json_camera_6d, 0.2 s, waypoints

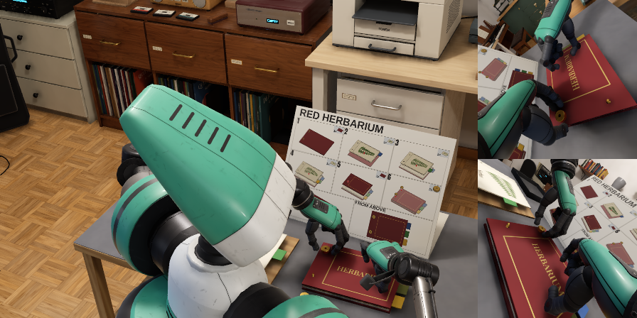R 312 270 1537, -4 60 80, -30 -77 56, 30, tips 16 16 107, 16 78 108, 6 44 74, -10 40 66, -21 39 60. L 213 218 1609, 6 82 56, -97 -7 22, 30, tips 14 -25 124, 24 -69 126, 6 -70 125, -10 -40 61, -22 -40 55. Base. Camera 1131, -7 -83 -56
{"right": {"position": [0.312, 0.270, 1.537], "rotation": [-0.953, 0.218, -0.210, -0.300, -0.770, 0.563], "gripper": 0.030, "thumb": [0.016, 0.016, 0.107], "index": [0.016, 0.078, 0.108], "middle": [0.006, 0.044, 0.074], "ring": [-0.010, 0.040, 0.066], "little": [-0.021, 0.039, 0.060]}, "left": {"position": [0.213, 0.218, 1.609], "rotation": [-0.218, 0.562, -0.797, -0.974, -0.073, 0.215], "gripper": 0.030, "thumb": [0.014, -0.025, 0.124], "index": [0.024, -0.069, 0.126], "middle": [0.006, -0.070, 0.125], "ring": [-0.010, -0.040, 0.061], "little": [-0.022, -0.040, 0.055]}, "base": [0.000, 0.000, 0.000]}

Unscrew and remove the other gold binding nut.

{"right": {"position": [0.313, 0.274, 1.540], "rotation": [-0.953, 0.215, -0.212, -0.299, -0.774, 0.558], "gripper": 0.031, "thumb": [0.017, 0.015, 0.106], "index": [0.016, 0.078, 0.108], "middle": [0.006, 0.044, 0.075], "ring": [-0.010, 0.040, 0.066], "little": [-0.021, 0.039, 0.059]}, "left": {"position": [0.214, 0.218, 1.609], "rotation": [-0.588, 0.490, -0.644, -0.806, -0.287, 0.517], "gripper": 0.030, "thumb": [0.015, -0.024, 0.124], "index": [0.024, -0.069, 0.126], "middle": [0.006, -0.069, 0.125], "ring": [-0.010, -0.040, 0.064], "little": [-0.021, -0.040, 0.057]}, "base": [0.000, 0.000, 0.000]}
